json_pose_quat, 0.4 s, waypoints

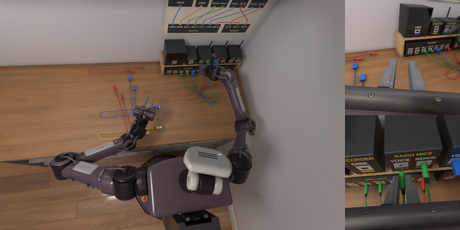R 730 -266 157, 71 0 -71, 0 -100 0, 10. L 500 102 187, 91 -36 -21, -37 -93 0, 21. Base. Camera 83 142 1149, 31 -16 -94, -12 -98 12
{"right": {"position": [0.730, -0.266, 0.157], "rotation": [0.001, -0.924, -0.002, -0.382], "gripper": 0.010}, "left": {"position": [0.500, 0.102, 0.187], "rotation": [0.119, 0.763, -0.147, 0.619], "gripper": 0.021}, "base": [0.000, 0.000, 0.000]}

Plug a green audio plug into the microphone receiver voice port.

{"right": {"position": [0.747, -0.266, 0.157], "rotation": [0.001, -0.924, -0.003, -0.383], "gripper": 0.000}, "left": {"rotation": [0.119, 0.762, -0.147, 0.619]}}
